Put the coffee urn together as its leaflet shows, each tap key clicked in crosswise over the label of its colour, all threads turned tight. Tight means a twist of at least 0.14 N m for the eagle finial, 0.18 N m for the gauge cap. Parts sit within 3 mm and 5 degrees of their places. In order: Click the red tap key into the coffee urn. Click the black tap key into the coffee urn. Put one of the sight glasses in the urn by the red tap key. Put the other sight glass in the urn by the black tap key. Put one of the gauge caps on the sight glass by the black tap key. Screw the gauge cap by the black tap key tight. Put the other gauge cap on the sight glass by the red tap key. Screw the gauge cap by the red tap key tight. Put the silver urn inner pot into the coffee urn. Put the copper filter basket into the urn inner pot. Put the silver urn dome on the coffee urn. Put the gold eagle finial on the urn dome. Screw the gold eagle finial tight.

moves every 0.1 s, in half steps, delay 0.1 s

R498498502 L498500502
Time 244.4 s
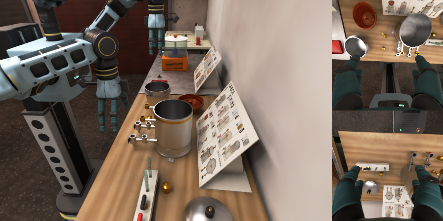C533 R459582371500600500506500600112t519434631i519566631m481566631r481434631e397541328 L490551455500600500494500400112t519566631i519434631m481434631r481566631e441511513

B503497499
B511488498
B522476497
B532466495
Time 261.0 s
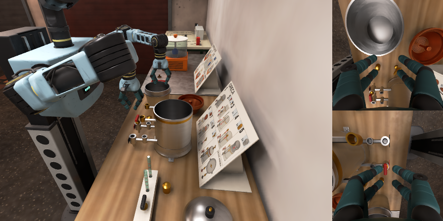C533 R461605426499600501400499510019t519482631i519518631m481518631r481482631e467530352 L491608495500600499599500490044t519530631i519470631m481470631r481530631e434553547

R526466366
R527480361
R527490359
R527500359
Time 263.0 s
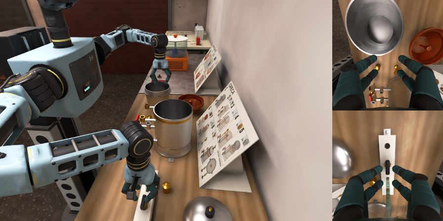C533 R480629334499600501401498510019t519482631i519518631m481518631r481482631e417557295 L491608495500600500599500490044t519530631i519470631m481470631r481530631e434554547

hold
hold
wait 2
R498498502
hold
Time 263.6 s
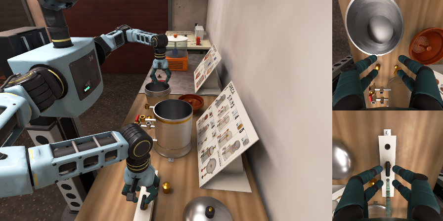C533 R480630334499600500401499510019t519482631i519518631m481518631r481482631e417557295 L491608495500600500599500490044t519530631i519470631m481470631r481530631e434553547

hold
hold
R498512502
R498528502500500498500
R496542503
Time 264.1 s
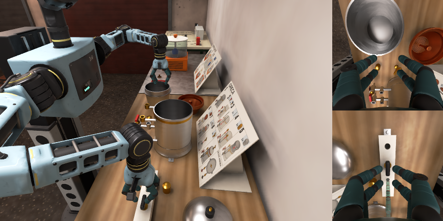C533 R480630334499600500401499510019t519482631i519518631m481518631r481482631e417557295 L491608495500600500599500490044t519530631i519470631m481470631r481530631e434553547

R498548500
R496544501
R498536500e514500502
R498520500e508498501
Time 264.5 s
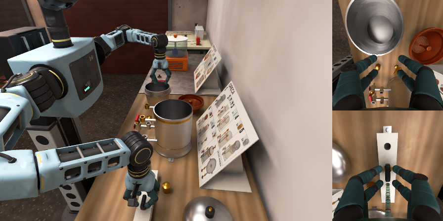C533 R480638335500600500401500510019t519482631i519518631m481518631r481482631e419558296 L491608495500600500599500490044t519530631i519470631m481470631r481530631e434553547

Re504498499
hold
R498500500
hold
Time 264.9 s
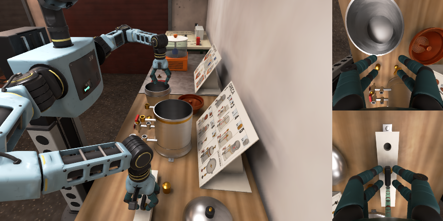C533 R480640335500600500401500510019t519482631i519518631m481518631r481482631e420558296 L491608495500600500599500490044t519530631i519470631m481470631r481530631e434553547

hold
Rt500505500i500495500m500495500r500504500
hold
Rt500505500r500504500
Rt500505500i500495500m500495500r500504500
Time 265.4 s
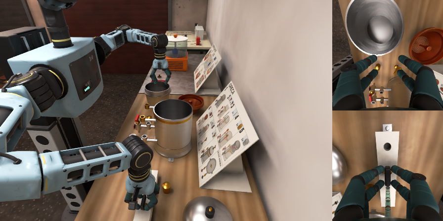C533 R480641335500600500401500510012t519486631i519514631m481514631r481485631e420558296 L491608495500600500599500490044t519530631i519470631m481470631r481530631e434553547

Rt500501500i500501500m500495500r500504500
Rt500502499i500498499m500499499r500501499
Rt500506497i500491496m500492496r500508496
Rt500511495i500483493m500485493r500515493
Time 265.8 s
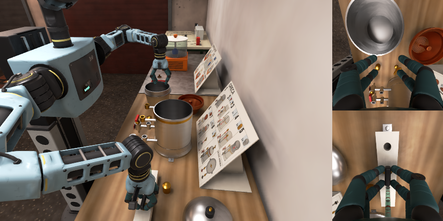C533 R480640335500600500401500510010t519487631i519514631m481513631r481486631e420558296 L491608495500600500599500490044t519530631i519470631m481470631r481530631e434553547

Rt500513494i500480490m500481491r500519491
Ri500480491r500518492
Ri500481491
hold
R498484500
R498462500
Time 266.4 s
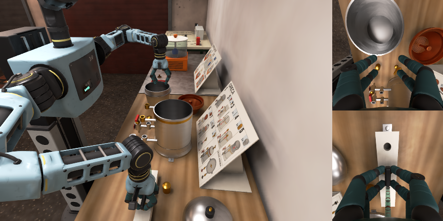C533 R480641335500600500401500510007t519489630i519512630m481512631r481488630e420558296 L491608495500600500599500490044t519530631i519470631m481470631r481530631e434553547

R498432500
R498406502
R495386509
R493372519
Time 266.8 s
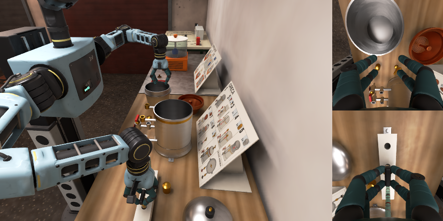C533 R480631335500600500401500510007t519489630i519512630m481512631r481488630e417557295 L491608495500600500599500490044t519530631i519470631m481470631r481530631e434553547

R488370537
R484374558e517464505
R475390581
R469410603
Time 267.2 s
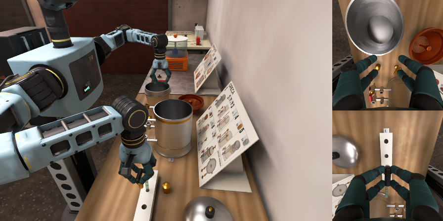C533 R479610340501600500401501510007t519489630i519512631m481512631r481488630e416554295 L491608495500600500599500490044t519530631i519470631m481470631r481530631e434554547

R463436618
R461462628
R460484635
R459502639
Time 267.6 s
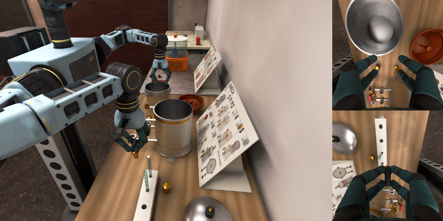C533 R473597358501600499401501510007t519489630i519512630m481512631r481488630e426546299 L491608495500600500599500490044t519530631i519470631m481470631r481530631e434554547

R457516639e606450571
R457524639e608454583
R459534637e606458595
R460542633
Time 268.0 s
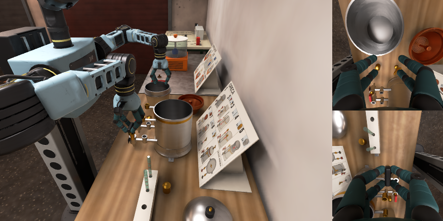C533 R467599381500600499401501510007t519489630i519512630m481512631r481488630e443537310 L491608495500600500599500490044t519530631i519470631m481470631r481530631e434554547

R463554624
R466568609
R472574584
R481570552
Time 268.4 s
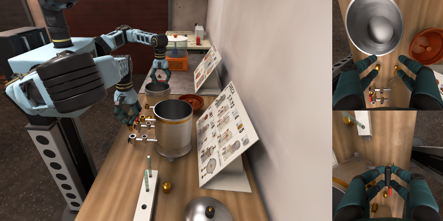C533 R461607403500600499401500510007t519489630i519512630m481512631r481488630e460533329 L491608495500600500599500490044t519530631i519470631m481470631r481530631e434554547

R488552526
R493530509
hold
hold
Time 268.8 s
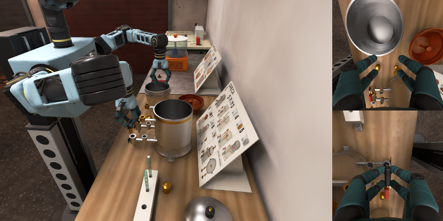C533 R459617409500600499401500510007t519489630i519512630m481512631r481488630e466537338 L491608495500600500599500490044t519530631i519470631m481470631r481530631e434554547

hold
hold
R498502498t500519490i500470482m500471482r500528484
R502506498t500528483i500459468m500459468r500540470
R504508497t500529482i500458466m500459466r500540468
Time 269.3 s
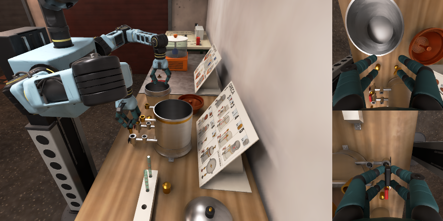C533 R459618410500600500401500510007t519489630i519512630m481512630r481488630e466537338 L491608495500600499599500490044t519530631i519470631m481470631r481530631e434554547

R506510497r500540468
R504512497
R502512498
R502512498
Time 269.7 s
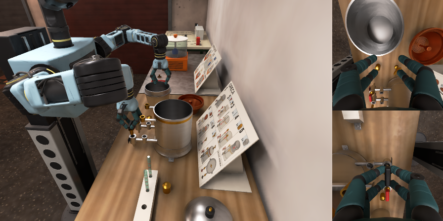C533 R460620409500600500401500510006t519490630i519512630m481511630r481489630e466538338 L491608495500600499599500490044t519530631i519470631m481470631r481530631e434554547

R500512498
R500514498
R498514498
R498514498
